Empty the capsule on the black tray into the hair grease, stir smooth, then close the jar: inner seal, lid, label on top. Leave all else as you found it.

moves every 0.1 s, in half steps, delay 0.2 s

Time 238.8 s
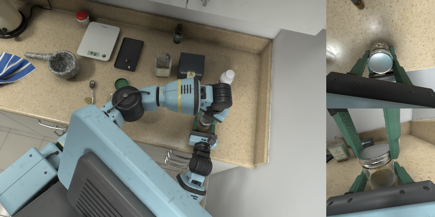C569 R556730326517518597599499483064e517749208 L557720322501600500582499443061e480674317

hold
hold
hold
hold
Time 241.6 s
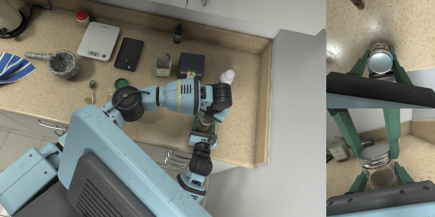C569 R556730326517518597599499483064e517749208 L557720322501600500582499443061e480674317

hold
hold
hold
hold
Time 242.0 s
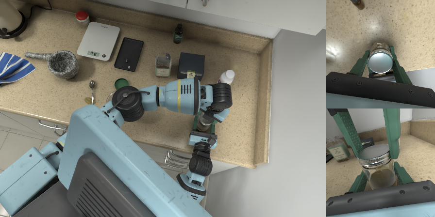C569 R556730326517518597599499483064e517749208 L557720322501600500582499443061e480674317

hold
hold
hold
hold
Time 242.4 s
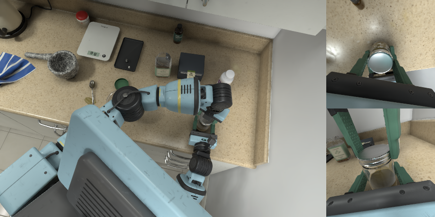C569 R556730326517518597599499483064e517749208 L557720322501600500582499443061e480674317

hold
hold
hold
hold
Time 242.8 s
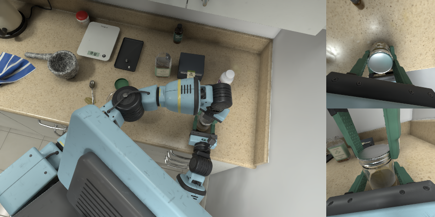C569 R556730326517518597599499483064e517749208 L557720322501600500582499442061e480674317

hold
hold
hold
hold
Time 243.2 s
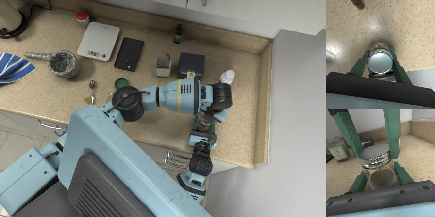C569 R556730326517518597599499483064e517749208 L557720322501600500582499442061e480674317

hold
hold
hold
hold
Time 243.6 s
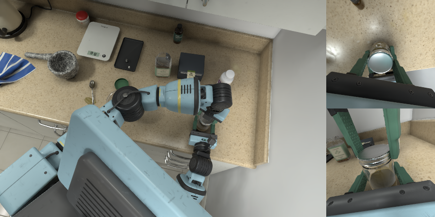C569 R556730326517518597599499483064e517749208 L557720322501600500582499442061e480674317

hold
hold
hold
hold
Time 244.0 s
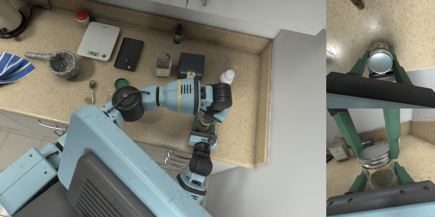C569 R556730326517518597599499483064e517749208 L557720322501600500582499442061e480674317

hold
hold
hold
hold
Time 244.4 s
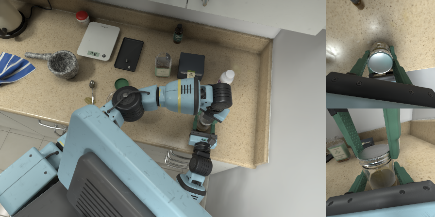C569 R556730326517518597599499483064e517749208 L557720322501600500582499442061e480674317

hold
hold
hold
hold
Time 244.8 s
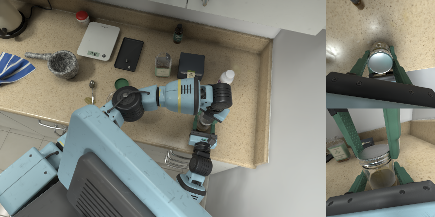C569 R556730326517518597599499483064e517749208 L557720322501600500582499442061e480674317

hold
hold
hold
hold
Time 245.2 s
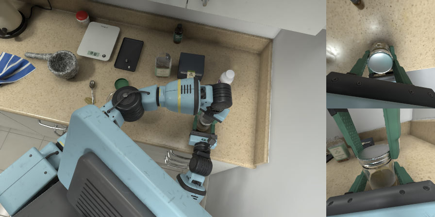C569 R556730326517518597599499483064e517749208 L557720322501600500582499442061e480674317

hold
R500500500500502500531 L500500500499502499519
hold
hold
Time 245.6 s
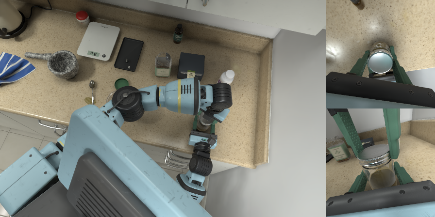C569 R556730326517518597599499483064e517749208 L557720322501600500582499442063e480674318

hold
L500500500
R496496484 L500482500
R492492461 L499458499
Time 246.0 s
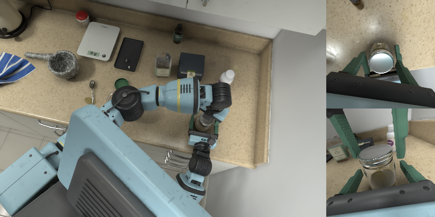C569 R556730326518518597598499482095e516749208 L557720322502600500581498442080e479674318

R489484437500498497500 L486436497501492499500
R487474417499498493460e493520442 L466428496501480501500e472462526
R485448427495498480460e508514458 L438440497500466503500
R488418454493496466460e531500493 L415464496499452501500
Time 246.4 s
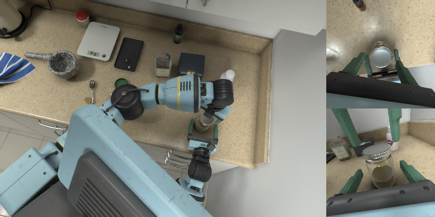C569 R554727313517518597598496483090e514753199 L554708321502600500585498448080e477668320

R491398481491494454460e554488526 L401482496500444500500e409492564
R494390500488492449461e569474548 L394488494499440501500e403474557
R491404522488492446500e574464560 L393490492497438503500e402470547
R485428546488492446500 L394490491497438503500
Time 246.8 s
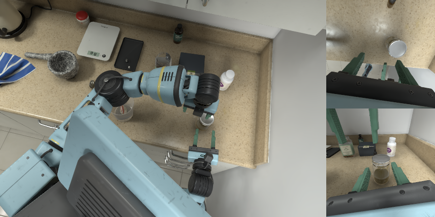C569 R552710307519518596595470487039e524751202 L537702320502600502598498478080e459665333

R480460573485492446500 L394492491497440503500
R474480597487492444500 L394488491499440501500
R471496608488492446500e531450561 L393488492500438503500
R469500612487492447500e527444562 L393490492500438503500
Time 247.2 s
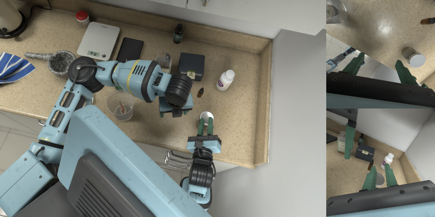C569 R549696319521520596575434497022e535741216 L515700319502600502597498524080e439663340

R471504611487492447500e521440565 L410490493499448501500
R474510611487490447500e514438563 L434494496499462501500
R479522611487490447500e506436560 L462498497499478501500
R485532608487490447500e499430558 L486498497
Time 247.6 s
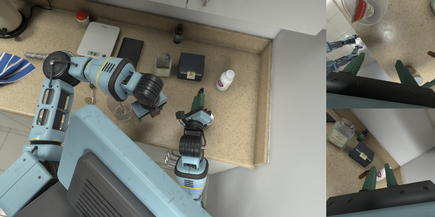C569 R542698346523521595537408511022e540728230 L493697317501600502578498563080e422662342

R491536582489492456500e495446542 L499500499499498501500
R497532544494494473500e498474521
R501522516496496487500 L500500500
R500510503
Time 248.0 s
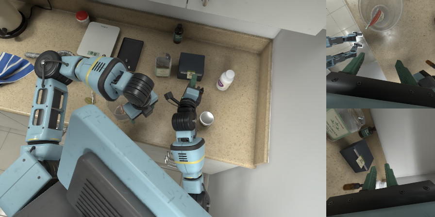C569 R541703363525520595507402519022e540717239 L491697317501600502575499566080e420662342

hold
hold
hold
hold
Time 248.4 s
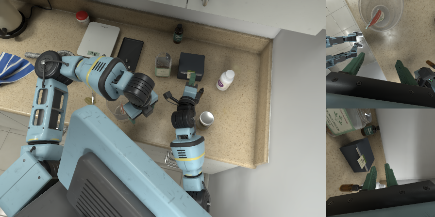C569 R541705364525520595503402520022e540717239 L491697317500600502575499566080e420662342

hold
hold
hold
hold
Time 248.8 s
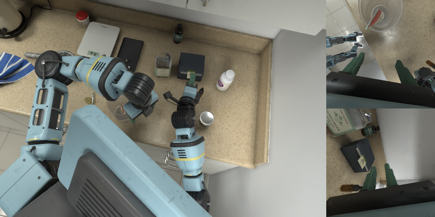C569 R541705364524520595503402520022e540717239 L491697317500600502575499566080e420662342

hold
hold
hold
hold
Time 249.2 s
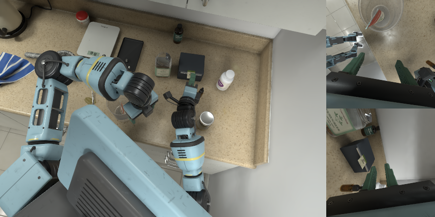C569 R541705364524520595504402520022e540717239 L491697317500600502575499566080e420662342

hold
hold
hold
hold
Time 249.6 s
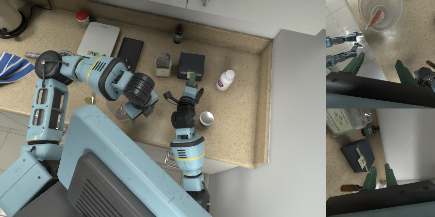C569 R541705364524520595504402520022e540717239 L491697317500600502575499566080e420662342

hold
hold
hold
hold
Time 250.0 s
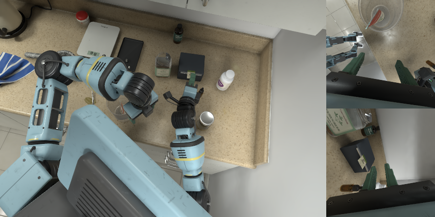C569 R541705364524520595504402520022e540717239 L491697317500600502575499566080e420662342

hold
hold
hold
hold
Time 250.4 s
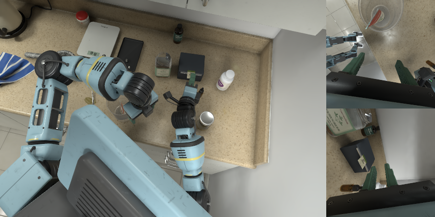C569 R541705364524520595504402520022e540717239 L491697317500600502575499566080e420662342

hold
hold
hold
hold
